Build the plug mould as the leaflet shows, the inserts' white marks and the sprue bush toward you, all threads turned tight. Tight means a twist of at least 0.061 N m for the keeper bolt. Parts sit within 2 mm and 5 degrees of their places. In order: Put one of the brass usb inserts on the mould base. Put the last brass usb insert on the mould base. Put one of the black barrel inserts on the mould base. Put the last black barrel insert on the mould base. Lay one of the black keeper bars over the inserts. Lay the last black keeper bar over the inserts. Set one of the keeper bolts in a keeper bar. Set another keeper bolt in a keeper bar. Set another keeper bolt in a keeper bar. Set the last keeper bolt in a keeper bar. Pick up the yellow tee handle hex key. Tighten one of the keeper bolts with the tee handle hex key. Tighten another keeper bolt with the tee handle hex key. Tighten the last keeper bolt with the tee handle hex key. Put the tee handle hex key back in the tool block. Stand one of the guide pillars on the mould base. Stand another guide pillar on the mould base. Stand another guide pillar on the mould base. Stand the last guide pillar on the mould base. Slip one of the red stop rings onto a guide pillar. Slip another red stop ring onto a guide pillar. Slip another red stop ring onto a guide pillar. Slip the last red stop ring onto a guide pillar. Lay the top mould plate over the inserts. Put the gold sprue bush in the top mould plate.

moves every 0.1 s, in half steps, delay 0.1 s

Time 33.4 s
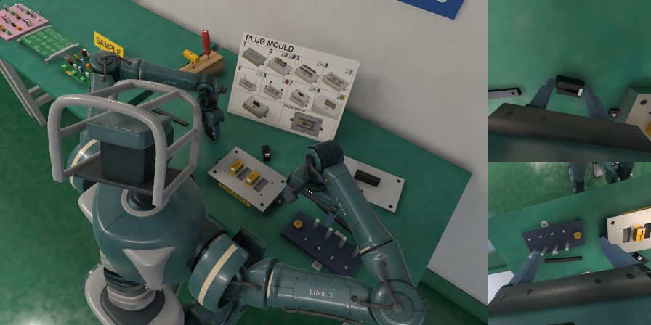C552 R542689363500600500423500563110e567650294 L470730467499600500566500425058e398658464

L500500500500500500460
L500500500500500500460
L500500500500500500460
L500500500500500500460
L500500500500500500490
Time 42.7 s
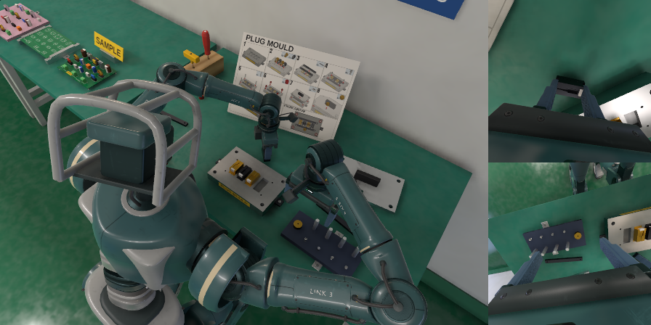C552 R542689363500600499423501563110e567650294 L520730445500600500513500401044e448660454

L500500500498500500490
hold
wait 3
L500480498
R500500502502500502500 L499458492500502500500
L495440473502510500500
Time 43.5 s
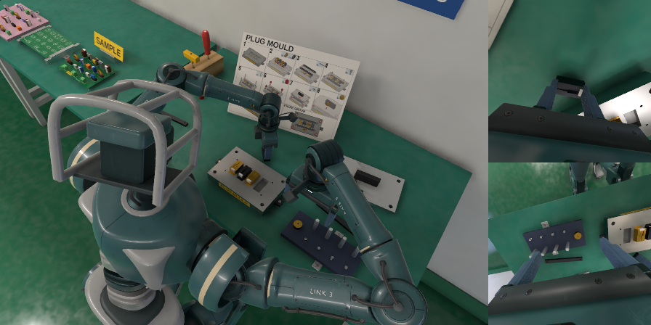C552 R542689363500600499423500563110e567650294 L520727445499600499513499401044e447658454

L490436453500522500500
L490450435500538500500
L487472426500550502500
L485484422500558502500
L485486422500558502500
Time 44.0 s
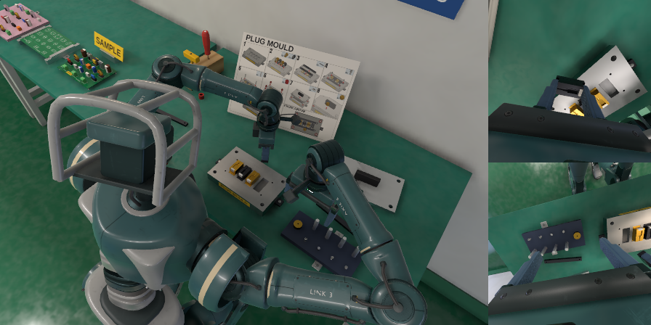C552 R542689363499600500423499563110e567650294 L518715429499600500480499402044e448652451

L487488422500554502500
L489492427500548502500
L490510441500536502500
L492526459500520502500e517504490
L496532478500508500500
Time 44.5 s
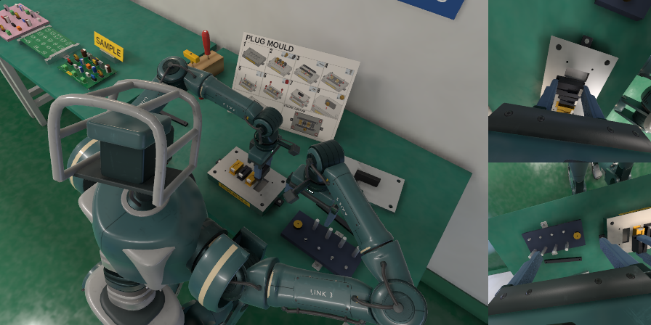C552 R542689363499600500423499563110e567650294 L515715410497600500440499420044e453652448

L499528492
L500516500
L500504500
hold
hold
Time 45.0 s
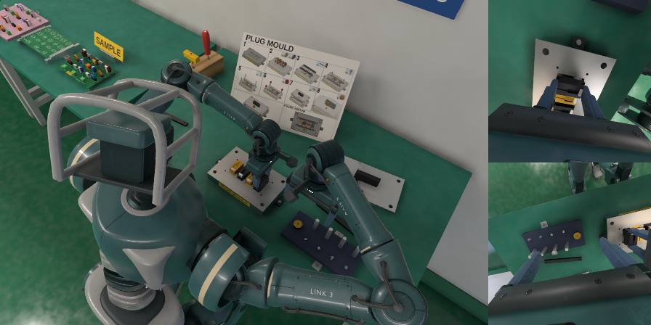C552 R542689363499600500423499563110e567650294 L515720408497600501439499421044e454653448

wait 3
L500498500498500500500
L502500498496500496500
L502504498496500496500
L500506500
L500506500
L500508500
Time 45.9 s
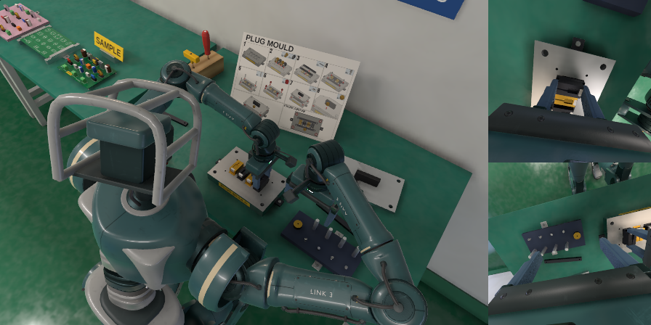C552 R542689363499600500423499563110e567650294 L515722408499600498439498421044e453655449

L500508500
L500508500
L500508500
L500508500
L500504500
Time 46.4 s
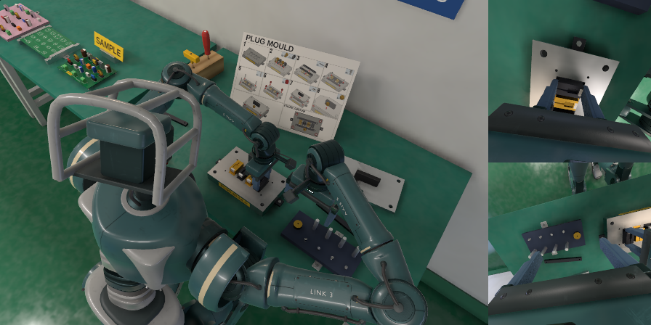C552 R542689363499600500423499563110e567650294 L515724408499600498439498421044e454656449

hold
L500500500
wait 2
L500500500500500500510
L500500500500500500508
hold
